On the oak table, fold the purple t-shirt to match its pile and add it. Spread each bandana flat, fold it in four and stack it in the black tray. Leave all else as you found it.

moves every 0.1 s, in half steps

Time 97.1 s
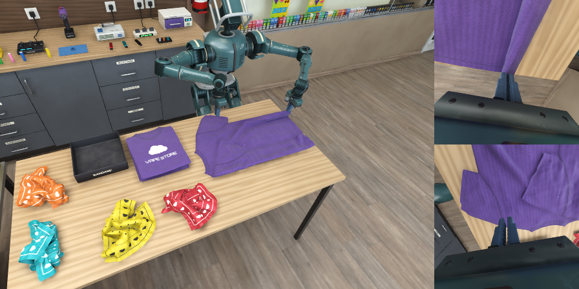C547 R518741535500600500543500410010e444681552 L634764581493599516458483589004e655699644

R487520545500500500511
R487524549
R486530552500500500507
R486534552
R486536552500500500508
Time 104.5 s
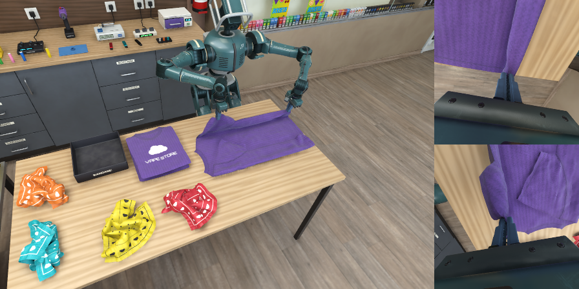C547 R519744530500600500543500410004e446683551 L634765581493599516458483589004e655699644

Re503494501 Le499526503
Le499540503
L500500500e497546504
Le496542502
Le495542503
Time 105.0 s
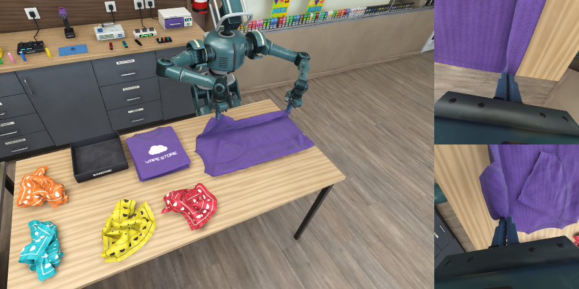C547 R519745530500600500543500410004e446682551 L634765581493599516458483589004e655708645

Le493546504
Le491544500
Le488546499
R502500495 L501500497501500502500e487540497
R506500486501500502500 L503502496504500503500
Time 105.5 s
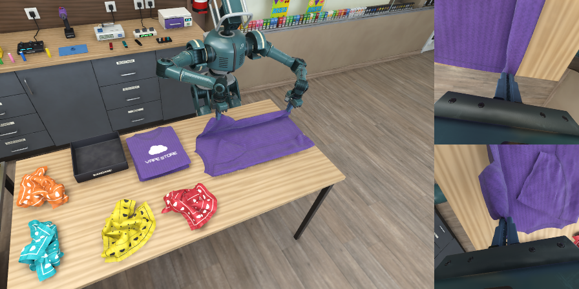C547 R519744529500600500543500410004e447682551 L634765581492598516458482589004e652720645

R510502477504500503500 L504502491505500502500
R514504470 L505500488505500502500
R515506468503500501500 L505500488506500504500
R515506468503500501500 L504502487506500504500
R516508465504500503500 L506504486508500503500
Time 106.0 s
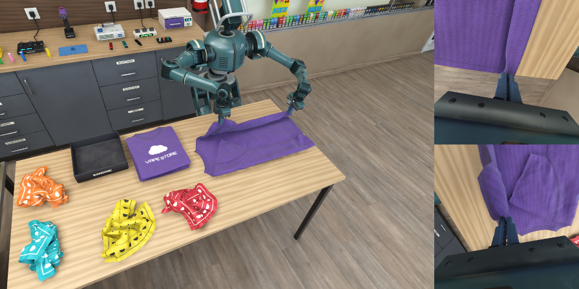C547 R523746521499600503542504410004e453683548 L635765578489597522459476588004e650720640

R517510464504500503500 L508506485508500503500
R517512462503500501500 L508506485509500504500
R517514462503500501500 L508504485509500504500
R517518462503500501500 L507506483509500504500
R517522464503500501500 L507508483509502504500
